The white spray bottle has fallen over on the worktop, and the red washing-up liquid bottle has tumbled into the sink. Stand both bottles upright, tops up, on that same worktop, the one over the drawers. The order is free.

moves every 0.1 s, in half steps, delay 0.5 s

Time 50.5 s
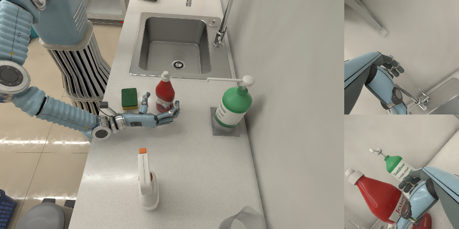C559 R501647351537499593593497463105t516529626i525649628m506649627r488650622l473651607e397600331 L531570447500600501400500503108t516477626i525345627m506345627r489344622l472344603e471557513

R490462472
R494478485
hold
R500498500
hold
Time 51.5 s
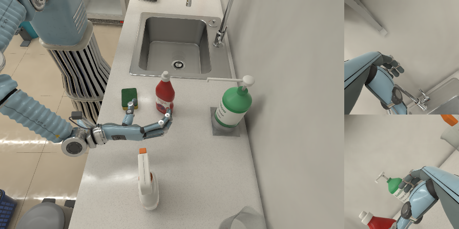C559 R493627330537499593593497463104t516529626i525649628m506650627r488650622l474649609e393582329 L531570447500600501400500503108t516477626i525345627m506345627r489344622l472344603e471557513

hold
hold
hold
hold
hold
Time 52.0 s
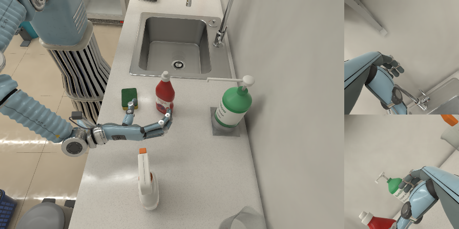C559 R493627330537499593593497463104t516529626i525649628m506650627r488650622l474649609e393582329 L531570447500600501400500503108t516477626i525345627m506345627r489344622l472344603e471557513

done
